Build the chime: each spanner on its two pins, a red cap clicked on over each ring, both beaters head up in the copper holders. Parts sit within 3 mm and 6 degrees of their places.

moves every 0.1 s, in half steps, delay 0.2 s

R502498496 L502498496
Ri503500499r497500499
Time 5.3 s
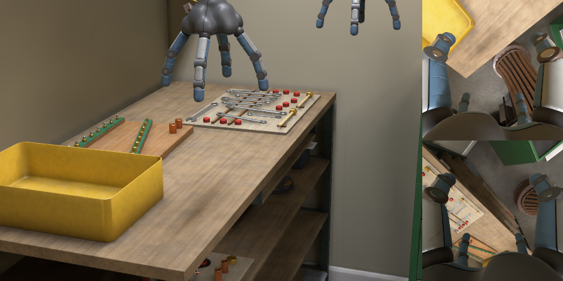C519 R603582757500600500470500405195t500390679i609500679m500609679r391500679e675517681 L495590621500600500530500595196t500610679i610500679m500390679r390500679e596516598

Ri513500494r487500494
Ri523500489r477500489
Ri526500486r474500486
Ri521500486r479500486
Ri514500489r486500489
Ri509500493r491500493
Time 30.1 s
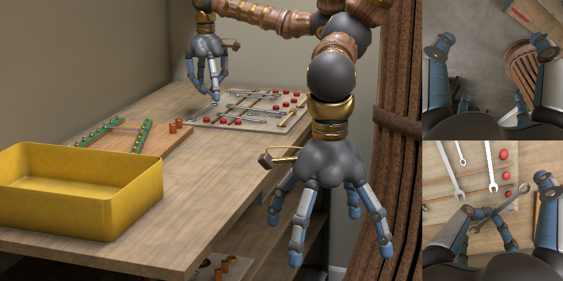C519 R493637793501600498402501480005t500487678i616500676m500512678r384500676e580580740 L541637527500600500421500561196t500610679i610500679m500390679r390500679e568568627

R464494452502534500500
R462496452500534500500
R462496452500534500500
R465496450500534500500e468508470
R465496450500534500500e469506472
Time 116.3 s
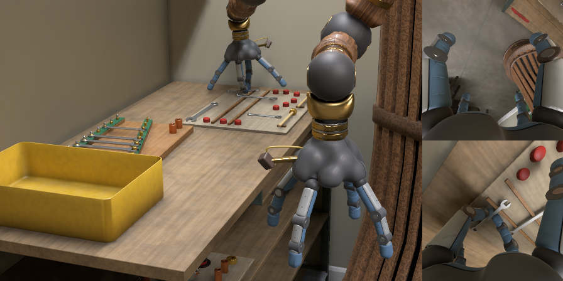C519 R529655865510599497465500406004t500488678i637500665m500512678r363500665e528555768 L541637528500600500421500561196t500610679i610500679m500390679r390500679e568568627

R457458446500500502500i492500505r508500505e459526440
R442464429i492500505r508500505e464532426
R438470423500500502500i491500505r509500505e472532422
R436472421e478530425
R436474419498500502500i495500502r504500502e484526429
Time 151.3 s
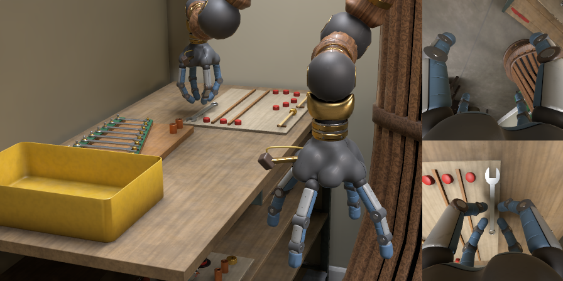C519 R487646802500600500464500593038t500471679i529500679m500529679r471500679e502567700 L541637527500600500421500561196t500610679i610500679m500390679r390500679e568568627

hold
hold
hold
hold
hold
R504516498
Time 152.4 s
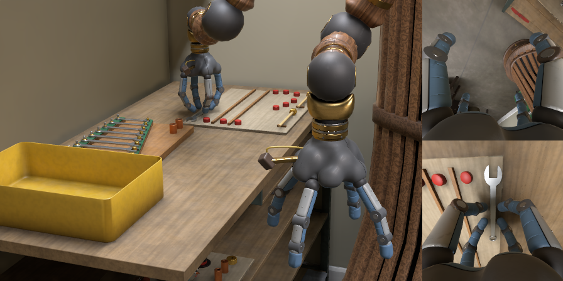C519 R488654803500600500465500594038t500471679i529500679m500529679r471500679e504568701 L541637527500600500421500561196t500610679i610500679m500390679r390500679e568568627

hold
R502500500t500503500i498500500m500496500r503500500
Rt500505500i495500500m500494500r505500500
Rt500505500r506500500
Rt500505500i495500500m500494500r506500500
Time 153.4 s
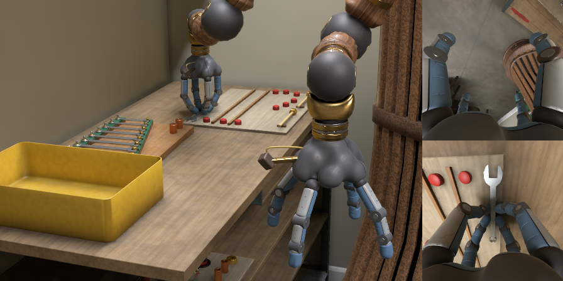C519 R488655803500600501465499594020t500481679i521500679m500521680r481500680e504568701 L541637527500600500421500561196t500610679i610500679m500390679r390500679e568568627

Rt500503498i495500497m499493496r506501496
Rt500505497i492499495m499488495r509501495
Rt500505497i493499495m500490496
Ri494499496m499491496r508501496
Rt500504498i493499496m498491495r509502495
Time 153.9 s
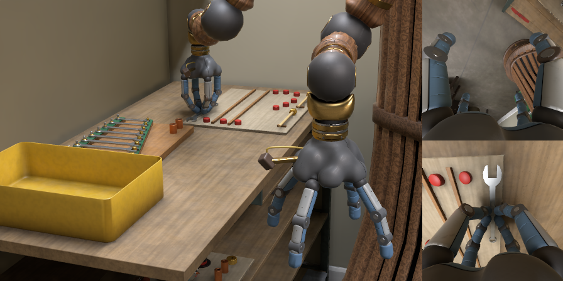C519 R488655803500600501465499594011t500485678i516501678m501516678r485498679e504568701 L541637527500600500421500561196t500610679i610500679m500390679r390500679e568568627

Rt500505497i492499495m498490494r510502494
Rt500506497i491499495m498489494r511502494
Rt500506496i490498494m498488493r512502493
Rt500507496i489498494m497487493r513503493
R502496498t500508496i488498493m497486492r514503492
R502476496
R499452490500498500500
R484446467500488500500
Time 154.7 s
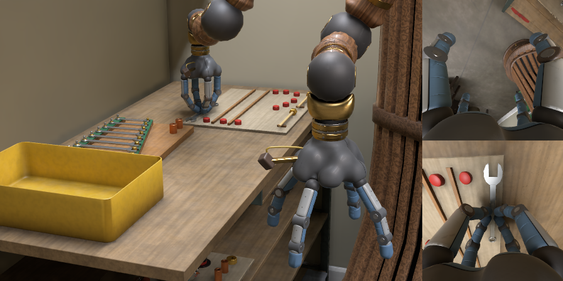C519 R488655803500600500465500594009t500486677i515503677m503514678r486497678e504568701 L541637528500600500421500561196t500610679i610500679m500390679r390500679e568568627

R469454442500478500500
R460462424500470500500e509502436
R454466413498466500500
R453468409498466500500
R453470409498464500500
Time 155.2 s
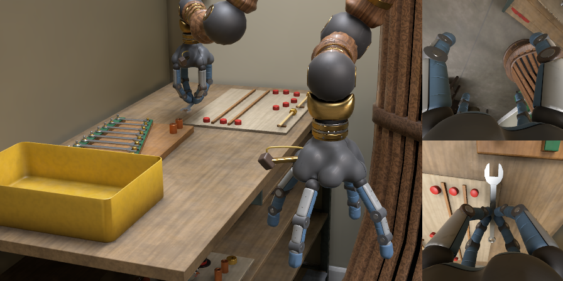C519 R481643789500600501448499586008t500486677i515503677m503514678r486496678e505568689 L541637527500600500421500561196t500610679i610500679m500390679r390500679e568568627

R453474407498464500500e521500439
R453478407498464500500e519498443
R451480407498464500500
R449482407498466500500
R451486407498466500500
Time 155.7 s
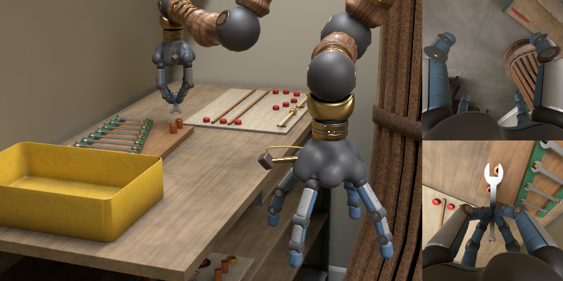C519 R467636763500600501422499563008t500486677i515503677m503514678r486496678e512569671 L541637527500600500421500561196t500610679i610500679m500390679r390500679e568568627

R453490407500464500500
R453494407500464500500e520496463
R451496407498464500500e514492467
R449498407498464500500e513494475
R451502407498464500500e513496477
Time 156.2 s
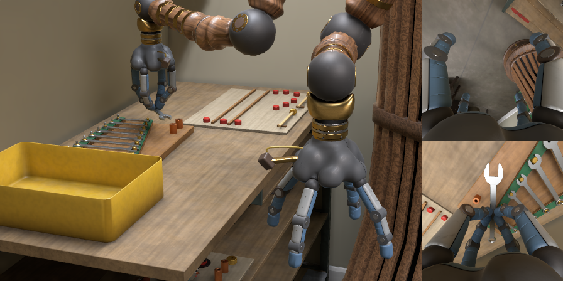C519 R452634738500600501406500533008t500486677i515503677m503514678r486496678e520569659 L541637527500600500421500561196t500610679i610500679m500390679r390500679e568568628

R453502407498466502500e511496479
R453502407500466502500e507494480
R451504407500464500500e501492484
R451506407498464500500e497490486
R453506407498464502500e493488486
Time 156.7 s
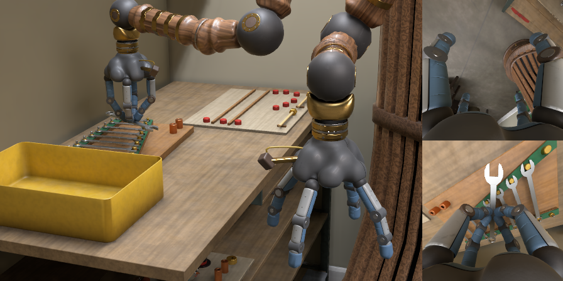C519 R438635712500600501400500500008t500486677i515503677m503514678r486496678e524568652 L541637527500600500421500561196t500610679i610500679m500390679r390500679e569568628

R453506409500466502500
R454508413500466502500
R460508422498468502500
R469510440498476502500
R480512459498484502500
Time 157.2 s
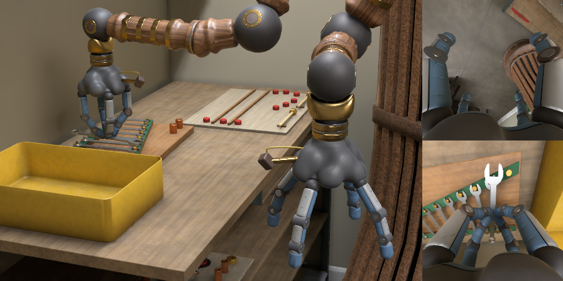C519 R424638687500600501406500466008t500486677i515503677m503514678r486496678e522566649 L541637527500600500421500561196t500610679i610500679m500390679r390500679e569568628

R489514477500492502500
R497512488
R500506496
R502500498498500500500
hold
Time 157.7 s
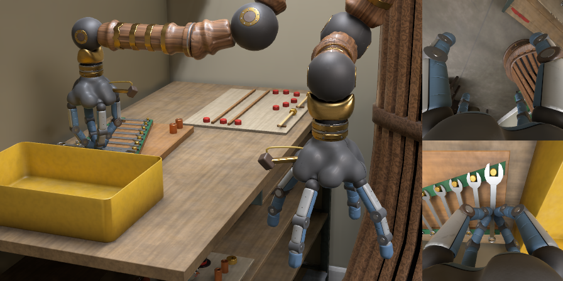C519 R420642678500600501410500456008t500486677i515503677m503514678r486496678e520564649 L541637527500600500421500561196t500610679i610500679m500390679r390500679e569568628

hold
hold
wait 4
R500506502500498500500e488494499
R498516502500494498500e482492503
R498518500
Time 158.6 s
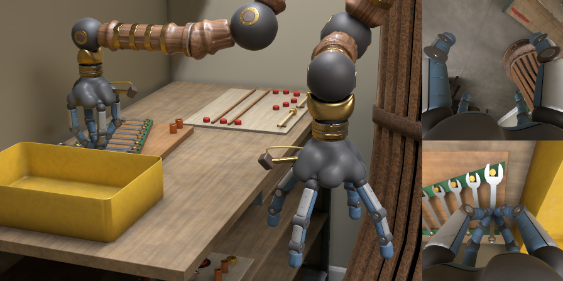C519 R420642678500600500410500456008t500486677i515503677m503514678r486496678e520564649 L541637527500600500421500561196t500610679i610500679m500390679r390500679e569568628

R500516500
R502514500
R504510500
R504504500
hold
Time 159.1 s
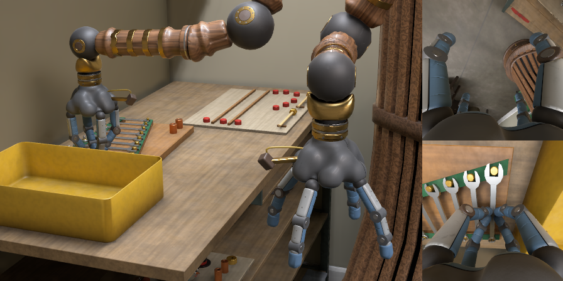C519 R419648679501600500411501454008t500486677i515503677m503514678r486496678e518564650 L541637527500600500421500561196t500610679i610500679m500390679r390500679e569568628

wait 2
R502498500t500506496i490497494m497488493r512504493
R502500500t500499499i497497498m497497497r503504497
Rt500492501i506497501m497507500r493504500
Rt500489502i509497502m497511501r489504501
Ri510497503m497511502r488504502
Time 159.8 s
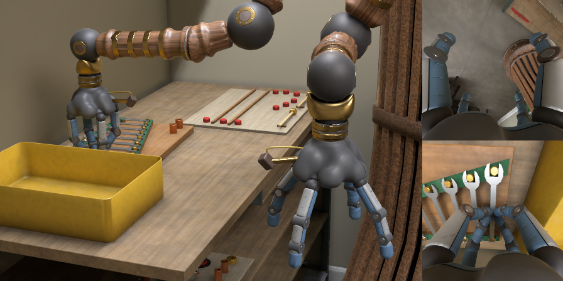C519 R419649679501600500411501454009t500486677i516503677m503514678r486496678e518564650 L541637527500600500421500561196t500610679i610500679m500390679r390500679e569568628

R504494500i506499502m499507502r493501502
R508476502i502500500m500502501
R515460513r500499500
R538466536
R563480561500502500500e537526512
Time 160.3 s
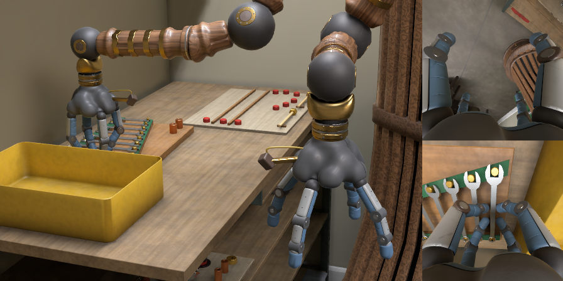C519 R419647679501600500411501454031t500475679i525500679m500525679r474501679e519564650 L541637527500600500421500561196t500610679i610500679m500390679r390500679e569568628

R576488574e545532518
R580492578e547534526
R580494578e546532530
R578492578500502498500e544530532
R578492576e544528534
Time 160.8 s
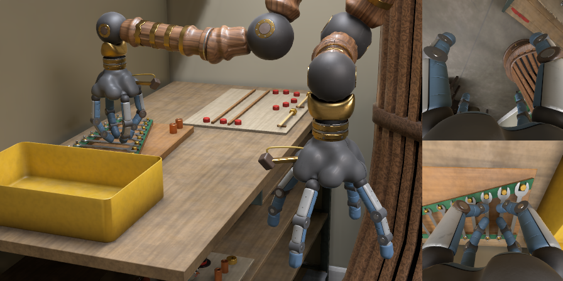C519 R435641695500600500411500455031t500475679i525500679m500525679r475500679e531572654 L541637527500600500421500561196t500610679i610500679m500390679r390500679e569568628

R580492576e542524534
R580494578500502498500e540520532
R580494578e537518528
R580494576e531514522
R580496576
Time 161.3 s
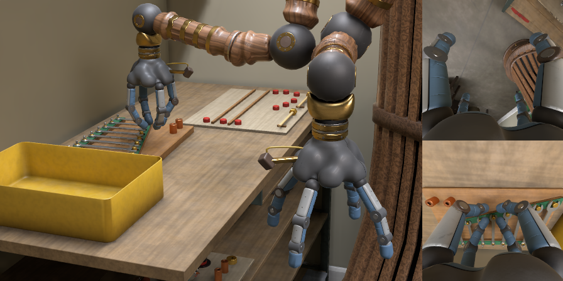C519 R456639716500600500410500456031t500475679i525500679m500525679r475500679e545580663 L541637527500600500421500561196t500610679i610500679m500390679r390500679e569568627

R580496576500502498500
R578496576
R578498576500502498500
R580500576
R580498576500502500500
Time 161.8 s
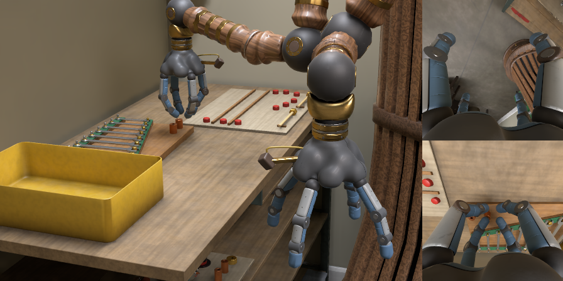C519 R477638738500600500410500457031t500475679i525500679m500525679r475500679e552582667 L541637527500600500421500561196t500610679i610500679m500390679r390500679e568568627

R578498576e487502513
R578498576e471498511
R578498576502502498500e475500519
R578500574
R578500574
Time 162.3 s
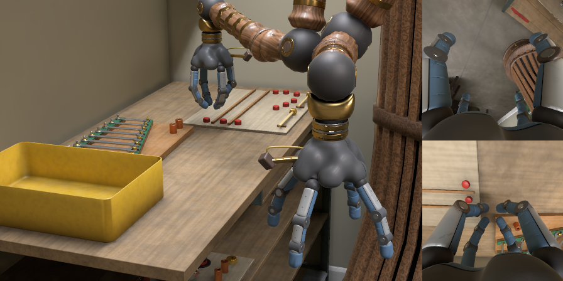C519 R499638759499600499409499458031t500475679i525500679m500525679r475500679e550583670 L541637527500600500421500561196t500610679i610500679m500390679r390500679e568568627

R578500576
R580502576500502500500
R578504574
R578506574500502500500
R576506574502502500500
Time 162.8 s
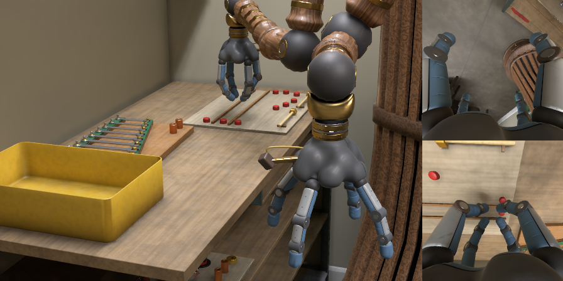C519 R520639780500600500409500459031t500475679i525500679m500525679r475500679e552586683 L541637528500600500421500561196t500610679i610500679m500390679r390500679e568568627

R578506574
R578508574
R574508572500502500500
R574508572
R576508574502502500500e559494565
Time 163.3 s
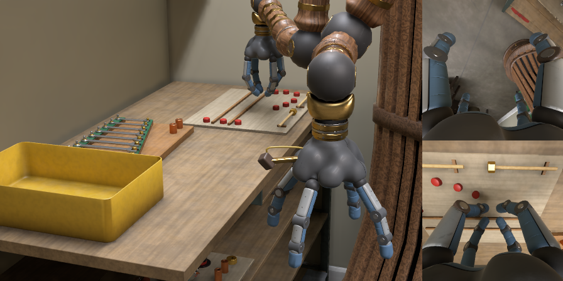C519 R541641802500600500408500460031t500475679i525500679m500525679r475500679e561588701 L541637527500600500421500561196t500610679i610500679m500390679r390500679e568568627

R574510572e573490566
R578512570e581486566
R567512558e563484553
R546514544502502502500e546486538
R529516528e533490524
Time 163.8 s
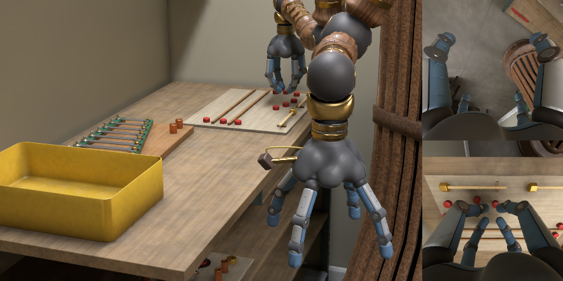C519 R561644822501600499408500461031t500475679i525500679m500525679r475500679e579586720 L541637528500600501421500561196t500610679i610500679m500390679r390500679e568568627

R515516513e519494511
R506510502e508498502
hold
R502498498
hold
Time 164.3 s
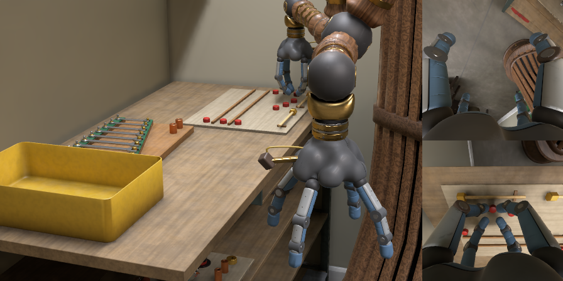C519 R568649829500600500407500462031t500475679i525500679m500525679r475500679e587583727 L541637527500600500421500561196t500610679i610500679m500390679r390500679e568568627

hold
hold
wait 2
R502516500
R500532502
R500530500
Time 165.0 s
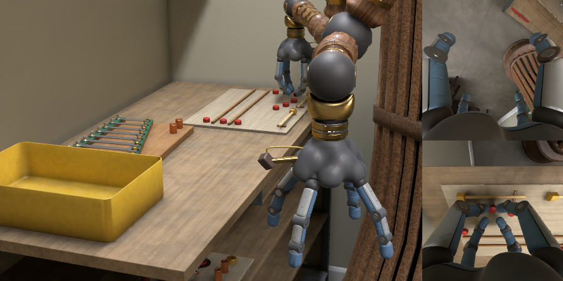C519 R568648829500600500407500462031t500475679i525500679m500525679r475500679e587583726 L541637527500600500421500561196t500610679i610500679m500390679r390500679e568568627

R502520500
R502510500
hold
hold
R502500498t500503500i498500500m500497500r503500500
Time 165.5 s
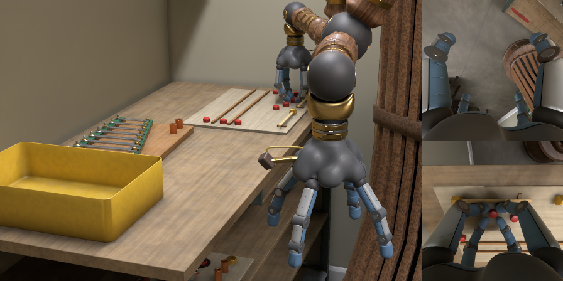C519 R567655829500600500407500462031t500475679i525500679m500525679r475500679e587583727 L541637528500600500421500561196t500610679i610500679m500390679r390500679e568568627

R502504498t500505500i496500500m500494500r505500500
Rt500505500i496500500r505500500
Rt500505500i495500500m500494500r505500500
Rt500505500i495500500m500493499r505500500
Rt500505500i495500500m500493499r506500500
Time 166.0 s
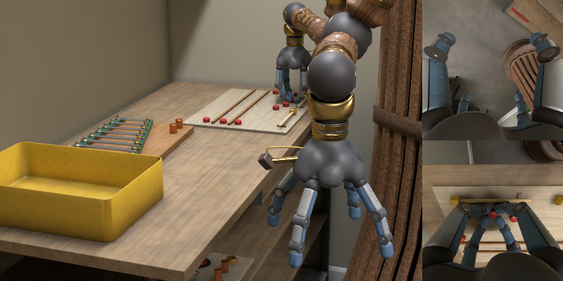C519 R567655829500600500408500462022t500480679i521500679m500522680r479500679e587583727 L541637527500600500421500561196t500610679i610500679m500390679r390500679e568568627

Rt500502499i499500499m500496498r502500499
Rt500504497i495500496m500492495r506500496
Rt500507496i491500495m500487493r510500494
Rm500488494
R504496498t500506497
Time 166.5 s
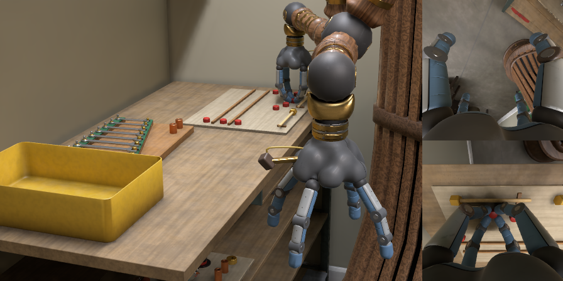C519 R567656829499600500407499462017t500483679i519500678m500520680r482500679e587583727 L541637527500600500421500561196t500610679i610500679m500390679r390500679e568568627

R498478496
R489460487m500489495
R462460466500498500500
R437470445e444516455
R421474434e429518446
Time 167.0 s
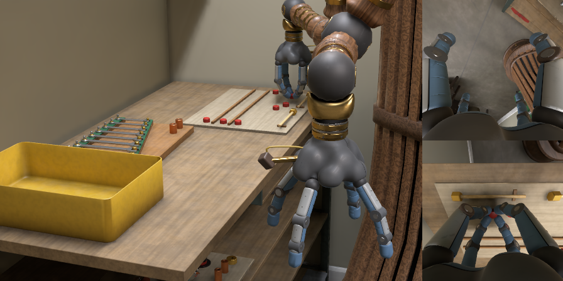C519 R565650827500600500408500462016t500483679i518500679m500519680r482500679e586584726 L541636528500600500421500561196t500610679i610500679m500390679r390500679e568568627

R417476432e427514444
R419476432
R421476432498498498500
R421476432
R419478432e431496442
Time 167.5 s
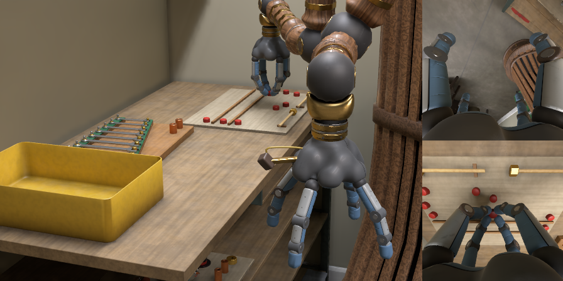C519 R543643809500600501408500461016t500483679i518500679m500519680r482500679e567588710 L541637527500600500421500561196t500610679i610500679m500390679r390500679e568568627

R419480432e439492443
R419482432500498500500e447490443
R419484432
R419486432
R419490432
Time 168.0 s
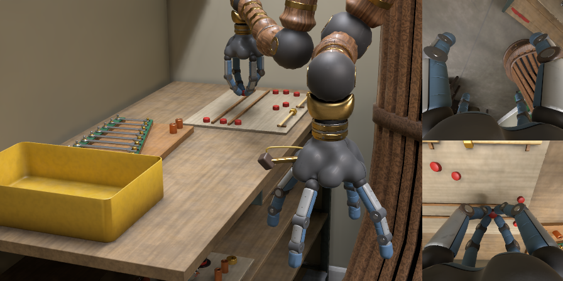C519 R522638792500600501408500460016t500483679i518500679m500519680r482500679e548586693 L541637527500600500421500561196t500610679i610500679m500390679r390500679e568568627

R419492432498498500500
R420494430
R420496430
R419498432
R419498432m499490495r508499496
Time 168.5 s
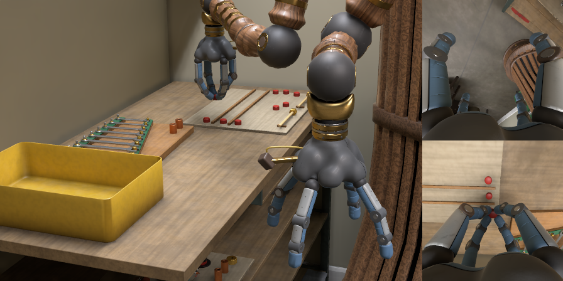C519 R497635771501600500409501459016t500483679i518500679m500519680r482500679e538582678 L541637527500600500421500561196t500610679i610500679m500390679r390500679e568568627

R418498430500498502500
R419498432
R419498432e474480467
R419498432e470478466
R419498432500498502500e470478468
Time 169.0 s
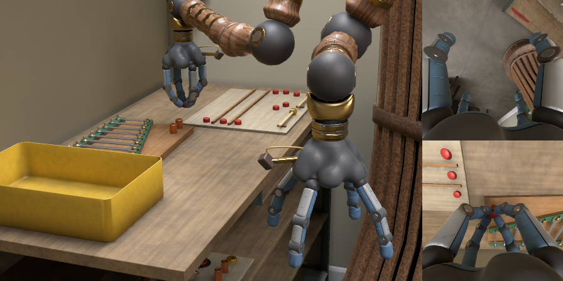C519 R474635752500600500409500459016t500483679i518500678m500519680r482499679e532578667 L541637527500600500421500561196t500610679i610500679m500390679r390500679e568568627

R419500432e469476472
R420500430e469474474
R420500430e467474476
R420500430500498500500e465472478
R419502432e463470480
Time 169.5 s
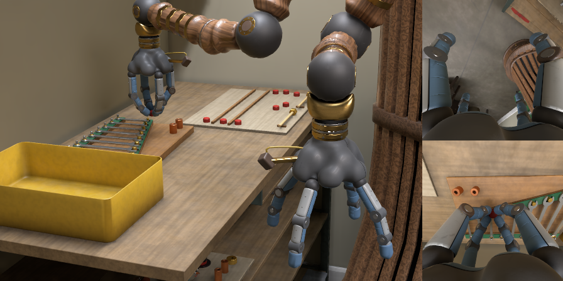C519 R451636733500600500409500458016t500483679i518500678m500519680r482499679e524571659 L541637527500600500421500561196t500610679i610500679m500390679r390500679e568568628

R421502432e461470480
R421504432e461470482
R420504430e461468486
R419504432e458464492
R419504432500498502500e456464496
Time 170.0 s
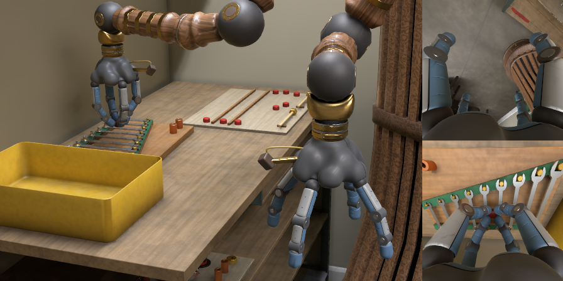C519 R428638714501600500410501457016t500483679i518500678m500519680r482499679e513563653 L541637527500600500421500561196t500610679i610500679m500390679r390500679e569568628

R421506432e454462500
R423506434e452462503
R427504438e451462509
R441506449500498504500e459468512
R456508460t500507496m500490495r508501496
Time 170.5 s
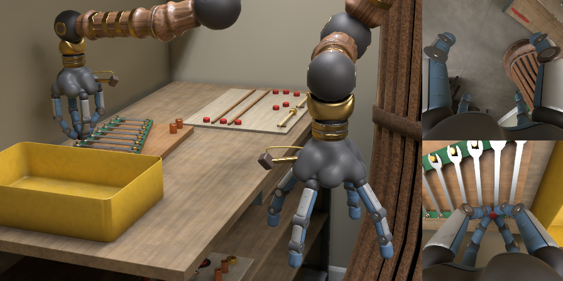C519 R405640695501600500410501456016t500483679i518500678m500519680r482499679e500553653 L541637527500600500421500561196t500610679i610500679m500390679r390500679e569568628

R473510473
R487510485
R496506494
hold
hold
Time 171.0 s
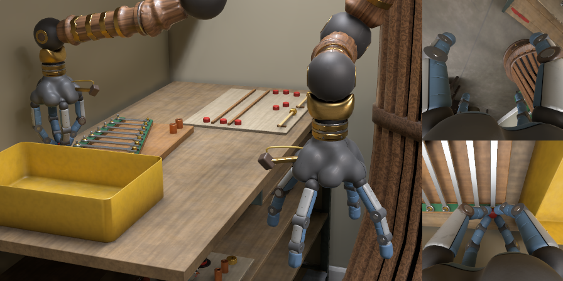C519 R395643687500600500411500455016t500483679i518500678m500519680r482500679e492547656 L541637527500600500421500561196t500610679i610500679m500390679r390500679e569568628

R504498500500500500500
hold
hold
hold
R504496498
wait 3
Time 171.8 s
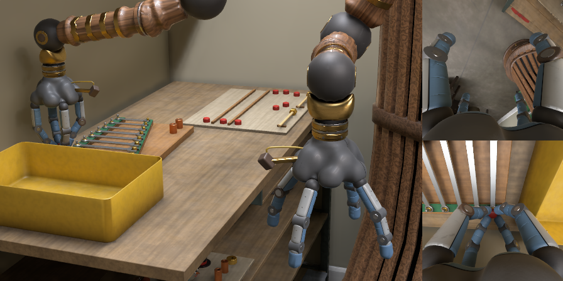C519 R395643687500600500410500455016t500483679i518500678m500519680r482500679e492547656 L541637527500600500421500561196t500610679i610500679m500390679r390500679e569568628

R500502500
R498508502
R498510502
R502510500
hold
hold
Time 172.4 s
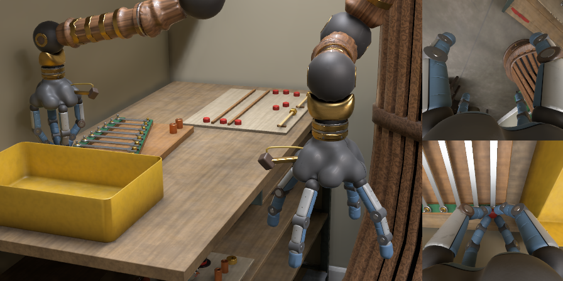C519 R394645688500600500410500456016t500483679i518500678m500519680r482500679e491547658 L541637527500600500421500561196t500610679i610500679m500390679r390500679e569568628

hold
R502508498t500510494i486500492m500484491r514499492
R502518498t500516491i478500487m500476486r521499487
R504522500t500516490i478500486r522500486
R504530500i478501487r522500487
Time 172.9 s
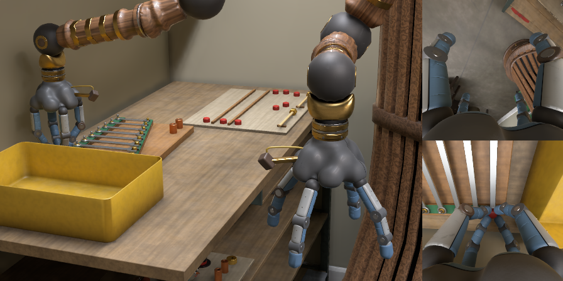C519 R394647687500600500410500455016t500483679i518500678m500519679r482500679e491547659 L541637527500600500421500561196t500610679i610500679m500390679r390500679e569568628

R504530500t500516491m500476485r522501486
R504524500
R504508500
R504494500
R504492500
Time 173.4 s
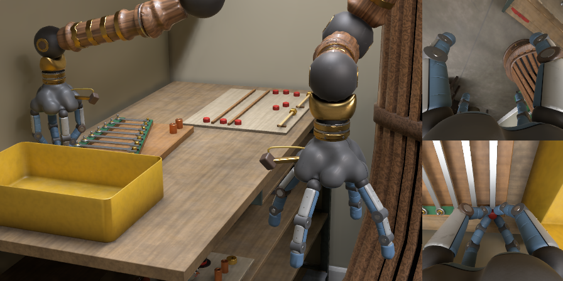C519 R394648687499600500410500456015t500483678i518499678m500518678r483499678e490547660 L542637527500600501421500561196t500610679i610500679m500390679r390500679e569568627

hold
hold
hold
hold
hold
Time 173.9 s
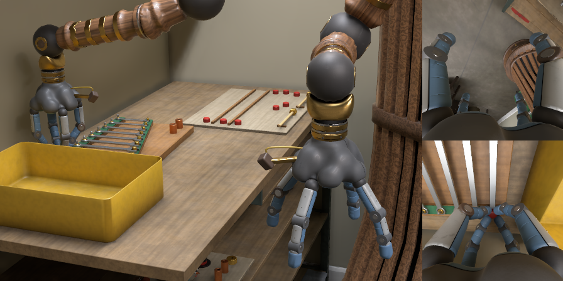C519 R394647687500600500411500455015t500483678i517499678m500518679r483499678e491548659 L541637527500600500421500561196t500610679i610500679m500390679r390500679e569568628

Rt500508495i489500494m500487493r512500494
R504494500t500501500i499500500m500499500r501500500
Rt500499500i501500500m500501500r499500500
R504492500t500499499i501500499m500501499r499500499
R510474507t500498499i501500499m500501499r498500499
R521460515t500497499i502500499m500502499e509498478
R548468539t500495501i504500501m500505500r496500501e525512477
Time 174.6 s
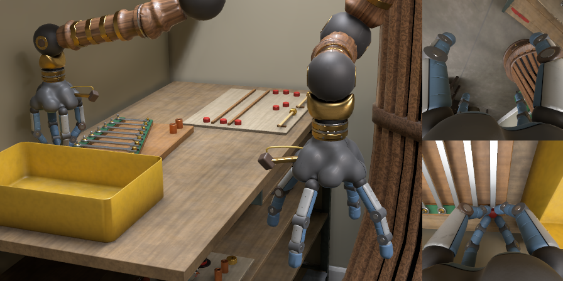C519 R394646688500600500410500455019t500482678i519500678m500520679r481499678e491548659 L541637527500600500421500561196t500610679i610500679m500390679r390500679e569568628

R571482560500502500500t500495501i504500501m500504500r496500501e539530486
R582490572i503500501e544538494
R584492575r498500500e542536500
R584492575i502500500e538534506
R584492575500502498500e536532510
